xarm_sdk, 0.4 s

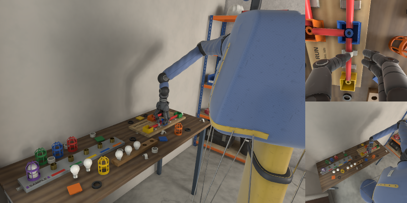R 492 -520 67, 4 -3 -100, -89 45 -5, 32, tips 0 -27 177, 15 27 178, -15 27 178. Base. Camera 239 964 744, 21 -92 -32, -97 -23 5
arm.set_servo_cartesian([491.8, -520.1, 67.4, -177.1, -0.7, -116.7])
arm.set_gripper_position(178)
arm.move_thumb(0.0, -27.1, 176.5)
arm.move_index(15.2, 27.5, 178.0)
arm.move_middle(-15.2, 27.1, 178.1)
base.move(0.0, 0.0, 0.0)

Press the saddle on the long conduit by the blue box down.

arm.set_servo_cartesian([488.6, -522.1, 66.2, -179.5, -0.6, -111.8])
arm.set_gripper_position(210)
arm.move_thumb(0.0, -33.3, 179.2)
arm.move_index(15.2, 27.6, 177.9)
arm.move_middle(-15.2, 27.2, 178.0)
base.move(0.1, 0.0, 0.0)
